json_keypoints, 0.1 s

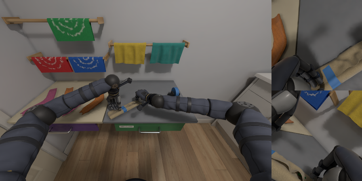R 614 -12 840, 36 23 -90, 76 49 43, 0, tips 10 44 123, 21 49 125, 6 44 68, -10 41 61, -21 40 55. L 532 110 847, -35 -23 -91, -76 -49 42, 8, tips 15 -35 124, 21 -58 125, 4 -59 125, -12 -59 122, -28 -61 109. Base. Head 0 39. Camera 136 0 1317, 78 0 -63, 0 -100 0
{"right": {"points": [570.7, -39.5, 948.7, 606.8, -16.5, 836.2, 621.9, -6.7, 844.8], "thumb": [10.1, 44.1, 122.6], "index": [20.5, 48.6, 125.0], "middle": [6.3, 43.6, 68.5], "ring": [-9.7, 40.9, 61.0], "little": [-21.4, 39.8, 55.1]}, "left": {"points": [574.4, 137.3, 955.9, 521.1, 102.7, 853.2, 542.6, 116.5, 841.3], "thumb": [15.2, -35.3, 124.1], "index": [21.0, -58.4, 125.5], "middle": [3.5, -58.6, 125.2], "ring": [-12.4, -59.2, 121.6], "little": [-28.0, -60.9, 109.1]}, "base": [0.0, 0.0, 0.000], "head": [-0.001, 0.681]}

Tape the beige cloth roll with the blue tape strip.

{"right": {"points": [573.8, -42.8, 940.0, 610.0, -19.8, 827.5, 625.1, -10.0, 836.1], "thumb": [12.1, 43.9, 122.6], "index": [20.5, 50.5, 125.7], "middle": [6.3, 43.6, 71.0], "ring": [-9.7, 40.9, 62.5], "little": [-21.4, 39.8, 56.6]}, "left": {"points": [574.2, 137.4, 950.6, 520.9, 102.7, 847.8, 542.4, 116.5, 835.9], "thumb": [15.4, -35.5, 124.1], "index": [21.2, -58.8, 126.3], "middle": [3.5, -58.8, 125.2], "ring": [-12.4, -58.7, 121.6], "little": [-28.0, -60.3, 109.1]}, "base": [-0.2, 0.0, 0.000]}
